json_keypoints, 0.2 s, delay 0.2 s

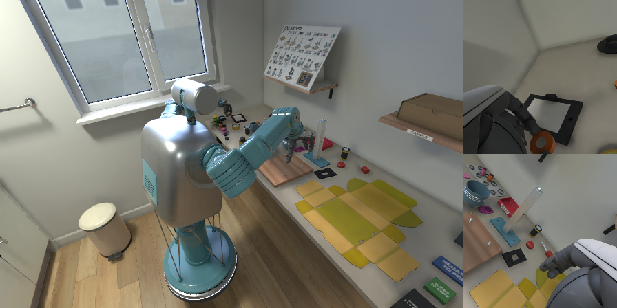R 382 -385 1042, 0 0 -100, 100 0 0, 96, tips 15 -12 123, 21 106 124, 4 106 125. L 662 461 843, 15 -25 -96, -86 -51 0, 13, tips 18 -27 106, 17 -65 108, 6 -44 66. Base. Camera -210 -804 1541, 46 69 -57, 79 -60 -9
{"right": {"points": [381.7, -385.0, 1162.2, 323.7, -385.0, 1042.2, 439.7, -385.0, 1042.2], "thumb": [15.0, -12.0, 123.1], "index": [21.2, 105.6, 124.3], "middle": [4.1, 106.3, 125.3]}, "left": {"points": [644.0, 491.7, 957.5, 648.1, 453.1, 842.8, 676.1, 469.5, 842.9], "thumb": [17.6, -27.1, 106.4], "index": [17.4, -65.5, 107.9], "middle": [6.2, -43.8, 65.5]}, "base": [0.0, 0.0, 0.000]}

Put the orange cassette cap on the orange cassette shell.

{"right": {"points": [381.7, -385.0, 1162.0, 323.7, -384.9, 1042.0, 439.7, -384.9, 1042.0]}, "left": {"points": [644.1, 491.7, 972.5, 648.9, 453.7, 857.8, 674.6, 468.7, 857.8], "thumb": [17.4, -28.2, 105.5], "index": [18.0, -62.0, 106.7], "middle": [6.2, -43.8, 66.7]}}
